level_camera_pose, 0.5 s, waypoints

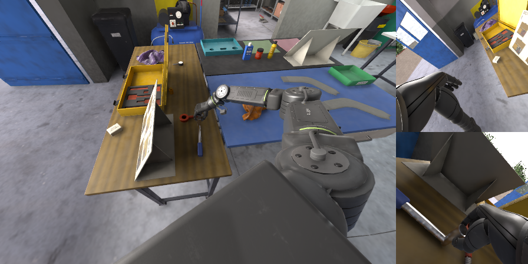R 7 552 492, -15 99 -1, -99 -15 -4, 11, tips 12 22 104, 13 55 106, 6 37 55, -8 34 49, -18 34 45. L -521 191 -12, 0 100 0, 52 0 -85, 81, tips 13 10 103, 18 -89 104, 3 -89 105, -11 -90 102, -24 -88 86. Base. Head -31 54. Camera 1413, 0 81 59, 100 0 0
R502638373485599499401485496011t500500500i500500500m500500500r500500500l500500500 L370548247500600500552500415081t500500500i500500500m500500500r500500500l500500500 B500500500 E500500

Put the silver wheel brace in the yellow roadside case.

R495639373521598501402521495000t502510498i501492498r499501499
